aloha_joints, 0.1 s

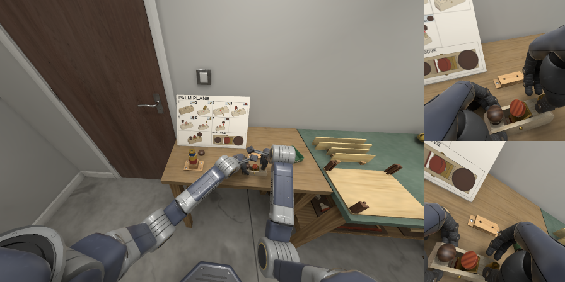R joints -16 28 18 92 -14 -82 7, 568 -199 59, 0 1 -100, 98 -21 0, 18, tips 16 31 124, 24 63 125, 6 64 125, -10 41 62, -22 39 58. L joints -10 33 -34 74 7 -55 61, 561 -123 28, 4 -53 -85, -100 -7 -1, 32, tips 15 -23 124, 24 -69 125, 7 -70 125, -10 -43 56, -22 -42 51. Torso joints 619. Base. Head 6 43. Camera 116 9 625, 73 8 -68, 11 -99 0
[-0.177, 0.575, -0.594, 1.285, 0.118, -0.956, 1.063, 0.33, 0.015, -0.023, 0.124, 0.024, -0.069, 0.125, 0.007, -0.070, 0.125, -0.010, -0.043, 0.056, -0.022, -0.042, 0.051, -0.284, 0.491, 0.314, 1.605, -0.243, -1.427, 0.131, 0.19, 0.016, 0.031, 0.124, 0.024, 0.063, 0.125, 0.006, 0.064, 0.125, -0.010, 0.041, 0.062, -0.022, 0.039, 0.058, 0.619, 0.000, 0.000, 0.000, 0.106, 0.751]

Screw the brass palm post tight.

[-0.177, 0.574, -0.594, 1.279, 0.112, -0.955, 1.067, 0.18, 0.018, -0.056, 0.112, 0.022, -0.052, 0.120, 0.006, -0.054, 0.120, -0.010, -0.043, 0.056, -0.022, -0.042, 0.051, -0.176, 0.502, 0.312, 1.592, 0.022, -1.446, -0.276, 0.26, 0.014, 0.024, 0.125, 0.024, 0.065, 0.125, 0.006, 0.065, 0.126, -0.010, 0.041, 0.064, -0.022, 0.039, 0.059, 0.619, 0.000, 0.000, 0.000, 0.104, 0.751]
